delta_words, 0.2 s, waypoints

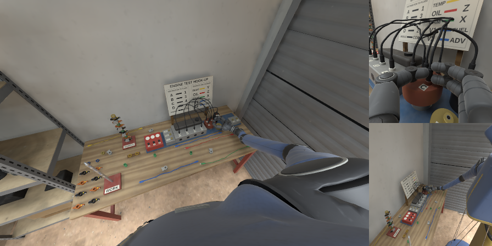R 284 894 821, -81 -1 59, 59 -4 81, 4, tips 0 -15 159, 15 10 160, -15 12 160. Base. Camera 1012, 0 75 66, 100 0 0

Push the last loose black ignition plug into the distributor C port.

R right 0 tipaway 0 close 4t500515491i500488494m500487493 B500500500
